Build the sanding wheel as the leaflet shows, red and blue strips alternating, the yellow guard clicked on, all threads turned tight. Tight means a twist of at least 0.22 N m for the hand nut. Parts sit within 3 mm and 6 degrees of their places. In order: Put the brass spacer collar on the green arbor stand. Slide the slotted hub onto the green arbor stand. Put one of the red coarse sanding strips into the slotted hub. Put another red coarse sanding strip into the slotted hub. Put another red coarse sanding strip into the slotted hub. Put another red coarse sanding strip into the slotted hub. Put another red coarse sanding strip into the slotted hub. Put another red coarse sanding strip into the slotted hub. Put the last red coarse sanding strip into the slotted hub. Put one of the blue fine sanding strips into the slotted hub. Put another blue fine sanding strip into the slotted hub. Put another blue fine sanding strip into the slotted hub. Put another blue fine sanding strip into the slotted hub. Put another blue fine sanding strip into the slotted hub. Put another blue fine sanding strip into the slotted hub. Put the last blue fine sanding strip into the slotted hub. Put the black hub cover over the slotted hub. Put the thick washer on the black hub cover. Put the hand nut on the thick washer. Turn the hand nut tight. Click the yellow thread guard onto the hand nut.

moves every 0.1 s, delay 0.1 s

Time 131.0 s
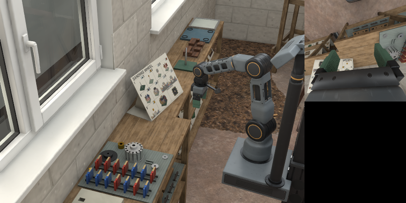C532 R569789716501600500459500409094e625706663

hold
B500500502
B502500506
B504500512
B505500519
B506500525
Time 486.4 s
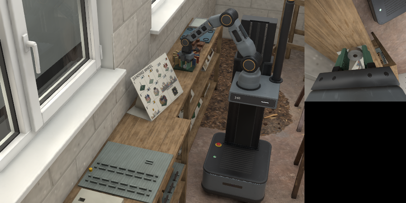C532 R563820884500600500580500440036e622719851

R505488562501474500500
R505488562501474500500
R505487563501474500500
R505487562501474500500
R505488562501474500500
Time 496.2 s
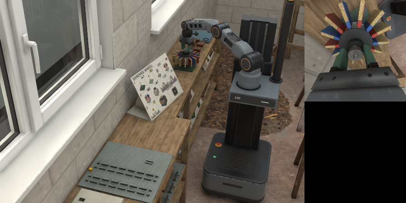C532 R569822955500600500583500444044e618755888

R500500500500446500500
R500500500500451500500
R500500500500456500500
R500499500501469500460
R500499500501486500460
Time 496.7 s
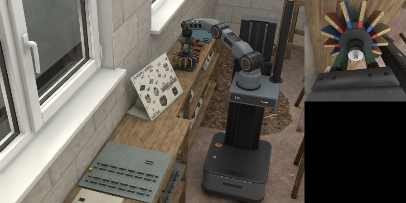C532 R569822955500600499595500530044e618755888

R500500500500496500460
hold
R500500500500500500460
R499500499500500500490
R499500499500501500490
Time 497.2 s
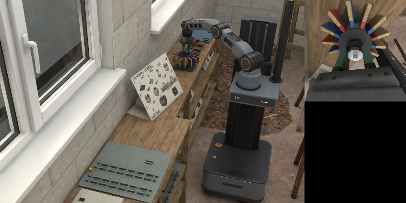C532 R569822955500600500593500537036e618755888

R499500499500501500490
R499500499500508500500
R499500499500523500500
R499500499500537500500
R499501499500547501500
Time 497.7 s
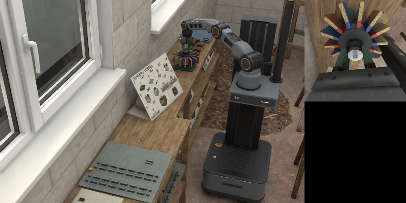C532 R569822955500600500599500515036e618755888

R499501499499552501500
R498501499499555501500
R498501499500555501500
R498501499500555501500
R498501499500555501500
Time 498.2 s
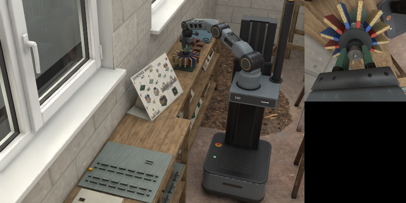C532 R570822955501600500569499427036e618755888

R498501499500555501500
R497501500500554501500
R497501500500554501500
R497501500500554501500
R497501500500555501500
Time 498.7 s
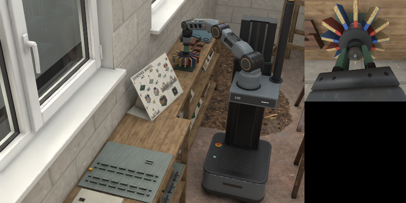C532 R570822955501600500476500403036e618755888

R498501501500555501500
R498501501500555501500
R498501501501555501500
R498501501501554501500
R498501501501554501500
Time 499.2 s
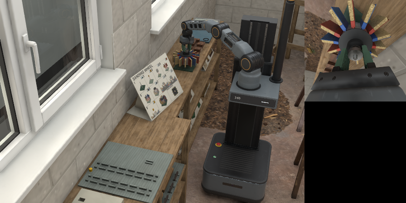C532 R570822954501600499405501468036e618755888

R498501501500554501500
R499501501500555501500
R499501501501555501500
R499501501501555501500
R499501501500554501500
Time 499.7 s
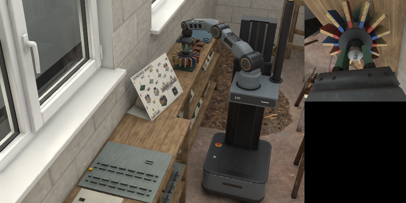C532 R569822954501600499423501563036e618755888

R499501501500553501500
R500501501500554501500
R500501501500553501500
R500501501500553500500
R500501500500550500500
